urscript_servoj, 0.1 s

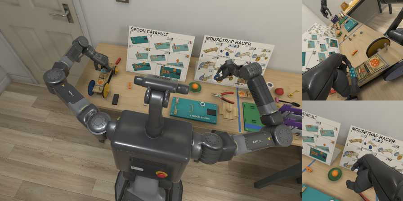R joints 74 67 -45 107 83 -73 44, 516 -278 209, 0 41 -91, 100 0 0, 19, tips 15 23 124, 15 71 126, 6 43 74, -10 41 66, -22 40 59. L joints 103 62 -102 64 134 -86 -93, 502 412 91, 1 -2 -100, 0 100 -2, 17, tips 17 -25 106, 18 -68 108, 6 -45 63, -10 -42 56, -22 -42 51. Torso joints 216. Base. Camera -267 -39 1023, 55 10 -83, 21 -98 2
servoj([1.2948, 1.1645, -0.7773, 1.8713, 1.4444, -1.2765, 0.7715]) # right
rq_move(205) # right
set_thumb([0.015, 0.023, 0.124]) # right
set_index([0.015, 0.071, 0.126]) # right
set_middle([0.006, 0.043, 0.074]) # right
set_ring([-0.010, 0.041, 0.066]) # right
set_little([-0.022, 0.040, 0.059]) # right
servoj([1.8022, 1.0894, -1.7841, 1.1116, 2.3400, -1.4948, -1.6177]) # left
rq_move(210) # left
set_thumb([0.017, -0.025, 0.106]) # left
set_index([0.018, -0.068, 0.108]) # left
set_middle([0.006, -0.045, 0.063]) # left
set_ring([-0.010, -0.042, 0.056]) # left
set_little([-0.022, -0.042, 0.051]) # left
set_torso([0.216])
set_base([0.000, 0.000, 0.0000])

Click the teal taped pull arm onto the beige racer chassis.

servoj([1.2982, 1.1634, -0.7763, 1.8707, 1.4452, -1.2797, 0.7720]) # right
set_middle([0.006, 0.043, 0.073]) # right
set_little([-0.021, 0.040, 0.058]) # right
servoj([1.8137, 1.0860, -1.8371, 1.1073, 2.3731, -1.4661, -1.6493]) # left
rq_move(251) # left
set_thumb([0.017, -0.031, 0.104]) # left
set_index([0.019, -0.059, 0.104]) # left
set_middle([0.006, -0.044, 0.064]) # left
set_torso([0.215])
set_base([0.000, 0.000, 0.0002])
